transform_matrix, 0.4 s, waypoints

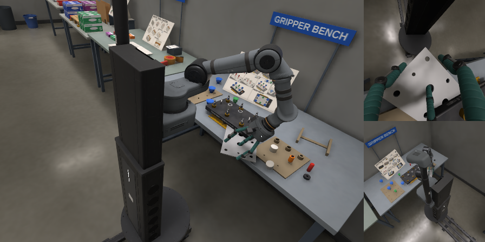R 317 -208 36, -28 42 -86, -50 70 51, 100. Base. Camera -408 -629 748, 53 61 -59, 79 -60 8
matrix: -0.819 -0.500 -0.282 0.317 -0.574 0.701 0.423 -0.208 -0.014 0.508 -0.861 0.036; gripper: 0.100
base: 0.000 0.000 0.000

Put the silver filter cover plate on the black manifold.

matrix: -0.816 -0.512 -0.269 0.289 -0.577 0.699 0.422 -0.170 -0.028 0.499 -0.866 0.037; gripper: 0.091
